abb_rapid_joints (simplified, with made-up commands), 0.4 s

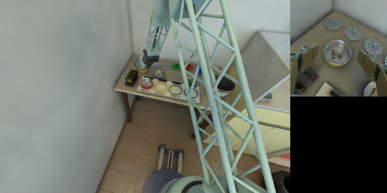R joints -28 51 104 -1 -20 0, 923 480 95, 62 34 -70, 48 -88 0, 116. Torso joints 155. Base. Camera 53 230 758, 60 16 -79, 26 -97 0
MoveAbsJ [-28.2,50.8,103.9,-0.5,-19.9,0.4], v10, fine, tool0;
g_MoveTo 115.8;
Set_torso [155.5];
Set_base [0.0,0.0,0.0];

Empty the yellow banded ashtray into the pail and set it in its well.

MoveAbsJ [-28.3,53.2,101.1,-0.4,-19.5,0.3], v80, fine, tool0;
Set_base [-0.1,0.0,0.0];
